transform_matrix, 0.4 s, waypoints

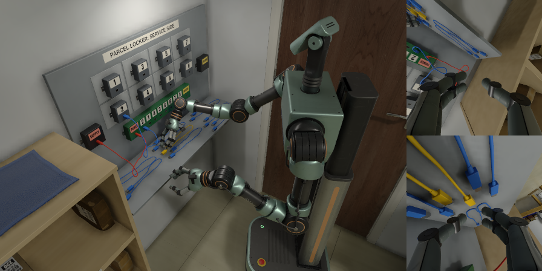R 707 -128 871, 31 65 -69, -72 63 27, 26, tips 0 -22 145, 12 21 147, -12 21 147. L 553 214 978, 90 -17 -40, -1 91 -41, 26, tips 0 22 145, 12 -22 147, -12 -21 146. Base. Camera 253 970 1849, 17 -76 -62, -98 -17 -5
right matrix: -0.617 -0.723 0.310 0.707 -0.414 0.634 0.653 -0.128 -0.669 0.275 -0.691 0.871; gripper: 0.026; thumb: 0.000 -0.022 0.145; index: 0.012 0.021 0.147; middle: -0.012 0.021 0.147
left matrix: -0.431 -0.013 0.902 0.553 -0.375 0.912 -0.166 0.214 -0.820 -0.410 -0.398 0.978; gripper: 0.026; thumb: 0.000 0.022 0.145; index: 0.012 -0.022 0.147; middle: -0.012 -0.021 0.146
base: 0.000 0.000 0.000

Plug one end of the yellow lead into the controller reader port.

right matrix: -0.618 -0.721 0.314 0.710 -0.412 0.637 0.651 -0.127 -0.669 0.273 -0.691 0.868; gripper: 0.027; thumb: 0.000 -0.023 0.145
left matrix: -0.424 -0.014 0.906 0.553 -0.376 0.912 -0.161 0.214 -0.824 -0.409 -0.392 0.978; thumb: 0.000 0.021 0.145; index: 0.012 -0.022 0.146
